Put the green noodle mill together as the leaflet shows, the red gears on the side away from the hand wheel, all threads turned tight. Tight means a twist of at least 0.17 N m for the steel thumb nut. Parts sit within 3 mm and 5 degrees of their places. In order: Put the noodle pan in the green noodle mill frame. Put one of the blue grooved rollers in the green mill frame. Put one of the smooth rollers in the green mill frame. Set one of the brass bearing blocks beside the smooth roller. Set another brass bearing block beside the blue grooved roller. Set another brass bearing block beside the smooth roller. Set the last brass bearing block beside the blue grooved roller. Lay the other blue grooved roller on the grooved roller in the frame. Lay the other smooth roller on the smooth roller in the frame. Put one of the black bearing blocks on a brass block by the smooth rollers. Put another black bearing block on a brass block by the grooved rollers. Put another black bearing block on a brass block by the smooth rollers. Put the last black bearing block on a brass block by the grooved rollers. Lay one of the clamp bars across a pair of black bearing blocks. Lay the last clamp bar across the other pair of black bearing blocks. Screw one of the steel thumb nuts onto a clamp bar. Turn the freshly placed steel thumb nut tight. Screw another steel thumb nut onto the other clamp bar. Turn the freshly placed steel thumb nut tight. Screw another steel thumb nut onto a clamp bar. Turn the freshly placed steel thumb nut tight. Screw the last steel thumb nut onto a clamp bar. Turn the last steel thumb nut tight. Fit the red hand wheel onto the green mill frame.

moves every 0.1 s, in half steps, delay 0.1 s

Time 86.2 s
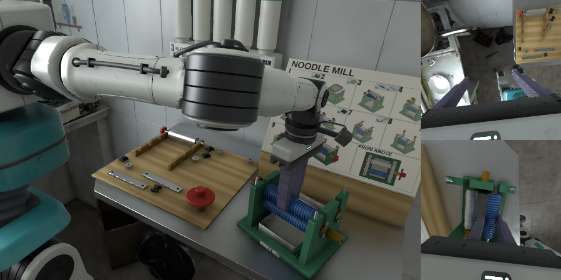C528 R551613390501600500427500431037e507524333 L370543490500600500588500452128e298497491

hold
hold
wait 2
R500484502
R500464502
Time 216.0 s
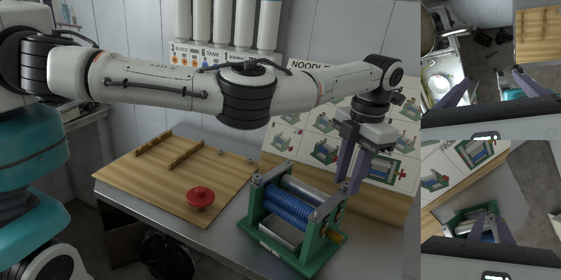C528 R583601392500600500552500414033e516535358 L370543490500600500588500452128e298498491

R500500500500384500500
R500500500500384500500
R500500500500384500500e500492498
R500500500500384500500
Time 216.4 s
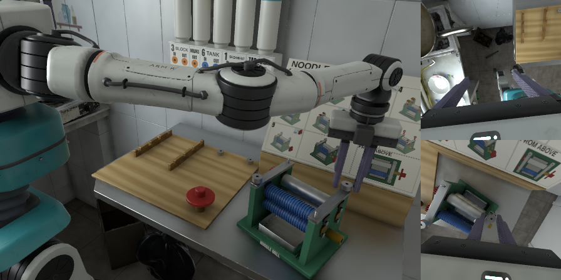C528 R583601392501600500597499476033e516535358 L370543490500600500588500452128e298498491

R500500500500382500500
R500500500500382500500
R500500500500384502500
R500500500500384502500
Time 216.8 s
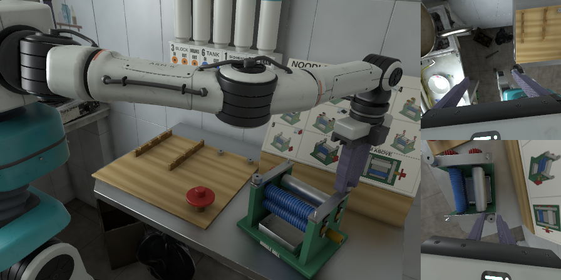C528 R583601392501600500579499561033e516534357 L370543490500600500588500452128e298497491

R500500502500384500500
R500500500500384500500
R500500500500410500479
R500500500500458500500
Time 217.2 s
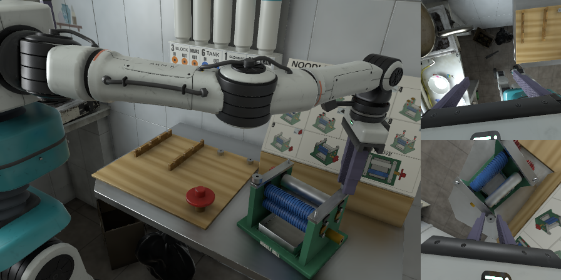C528 R583601392500600500499500600033e516534358 L370543490500600500588500452128e298497491

R500500500500490500500
hold
hold
hold
R500500500500526500500
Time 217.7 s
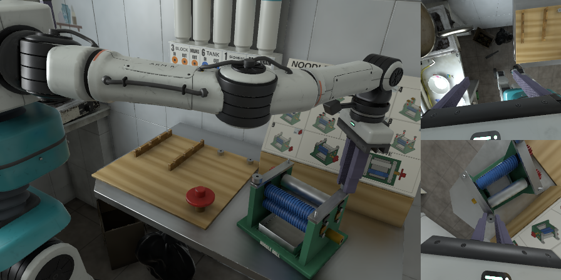C528 R583601392500600500494500600023e516534357 L370543490500600500588500452128e298497491

R500500500500574500500
R500500500500606500500
R500500500500616500500
R500500500500618500500
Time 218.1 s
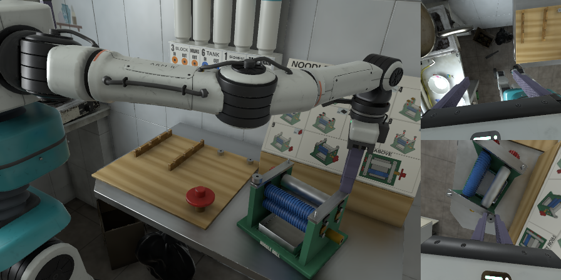C528 R583601392500600500551500586023e516534358 L370543490500600500588500452128e298497491

R498500500500616500500
R498500500500616500500
R498500498500618500500
R498500498500618500500
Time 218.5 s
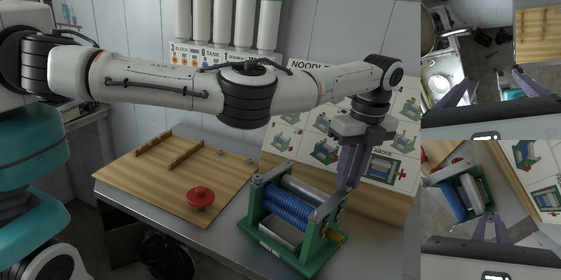C528 R583601392500600500599500513023e516535358 L370543490500600500588500452128e298497491

R496500497500616500500e503494496
R496500499500616500500
R496500499500616500500
R496500499500616502500
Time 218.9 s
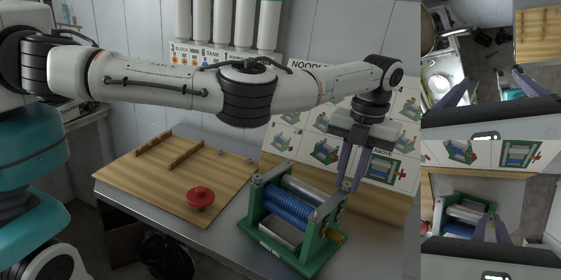C528 R583601392501600500564499423022e516534357 L370543490500600500588500452128e298497491

R496500499500618502500
R496500501500618502500
R496500501500616502500
R496500501500616500500
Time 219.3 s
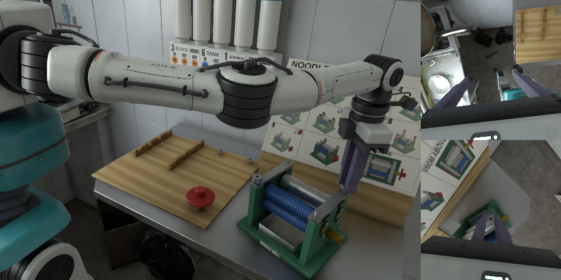C528 R583602392501600500479500402022e516535358 L370543490500600500588500452128e298497491

R496500501500616500500
R496500501502616500500
R496500501502616500500
R496500501502616500500
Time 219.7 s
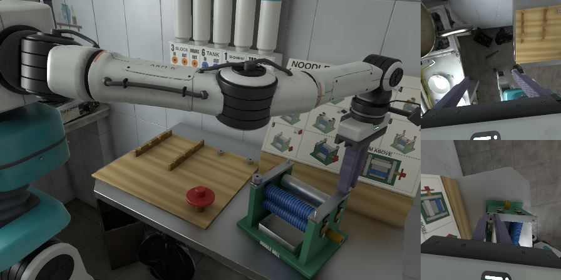C528 R583602392501600500416501445022e516535357 L370543490500600500588500452128e298497491

R496500501500616500500
R498500502500618502500
R498500502500618502500e501492504
R498500502500590500500
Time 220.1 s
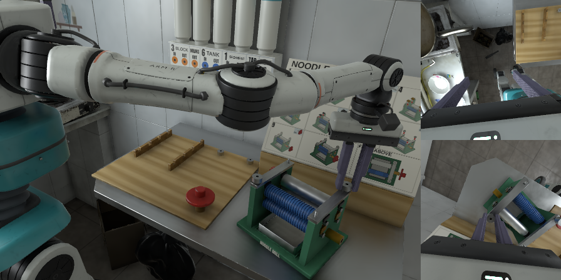C528 R583602392501600500405501532022e516535358 L370543490500600500588500452128e298497491

R498500502500542500500
hold
hold
R498500502500498500511
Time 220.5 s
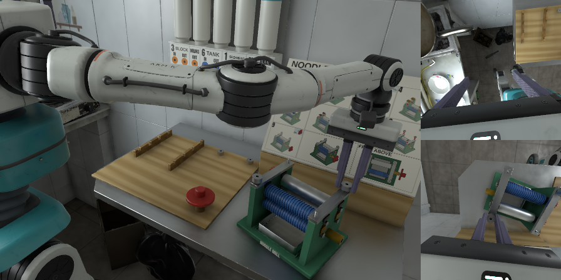C528 R583602392501600500419501558022e516534358 L370543490500600500588500452128e298498491

hold
hold
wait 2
R500500500500500500500
R500500500500492500500
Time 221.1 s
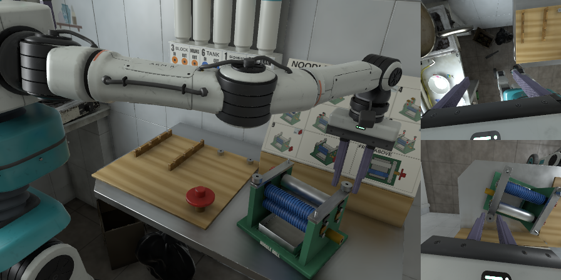C528 R583602392501600500419501558033e516534357 L370543490500600500588500452128e298498491

R500500500500454500500
R500500498500412500500
R500500500500394500500
R500500500500392500500
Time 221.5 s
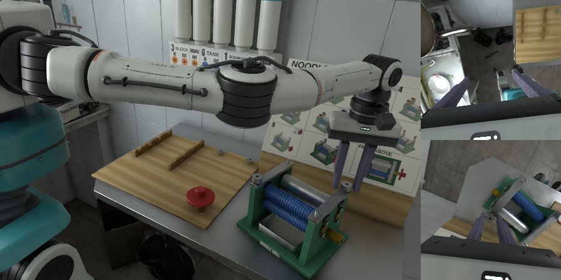C528 R583602392501600500401501516033e516534357 L370543490500600500588500452128e298498491

R500500500500392500500
R500500500500392500500
R500500500500392500500
R500500500500390500500
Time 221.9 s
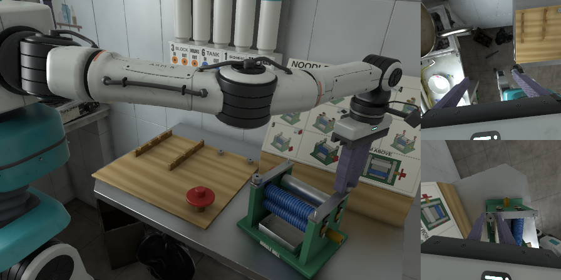C528 R583602392501600500422500438033e516534357 L370543490500600500588500452128e298498491

R502500500500390500500
R502500500500392500500
R500500500500392500500
R500500500500392500500
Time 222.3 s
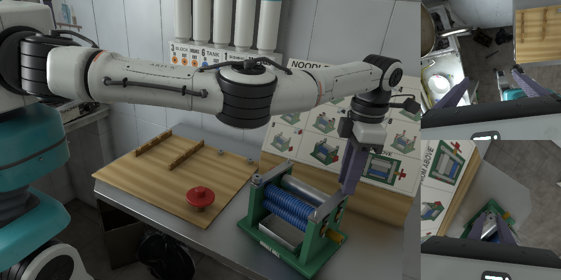C528 R583602392501600500504500400033e516534357 L370543490500600500588500452128e298498491

R500500500500392500500
R500500500500392500500
R500500500500390500500
R500500500500390500500
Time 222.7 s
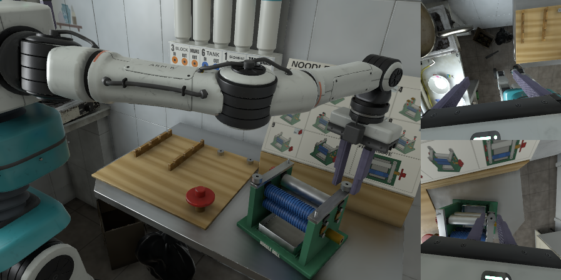C528 R583602392501600500577499437033e516535357 L370543490500600500588500452128e298498491

R500500500500392500500
R500500500500392500500
R500500500500392500500
R500500500500392500500
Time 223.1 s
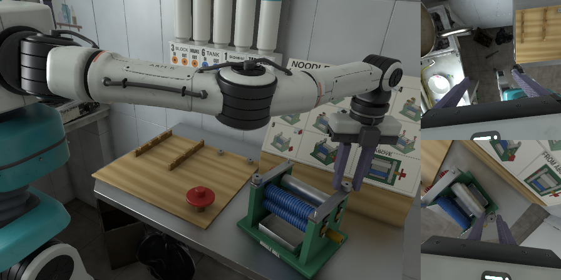C528 R583602392501600500599499515033e516535357 L370543490500600500588500452128e298498491

R500500500500392500500
R500500500500392500500
R500500500500390500500e504492503
R500500500498398500479
